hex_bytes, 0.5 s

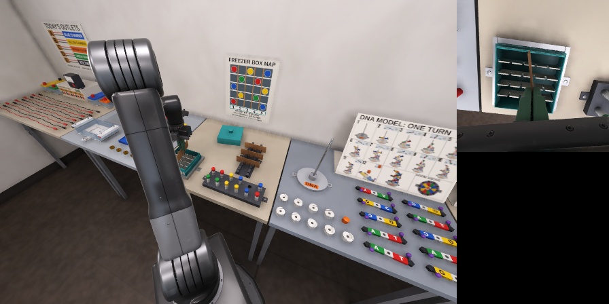R -227 531 625, 0 100 0, 98 0 -20, 1. Base. Camera 1443, 0 67 74, 100 0 0

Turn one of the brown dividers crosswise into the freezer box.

8025B18B17FD7F9A94FFB800800800
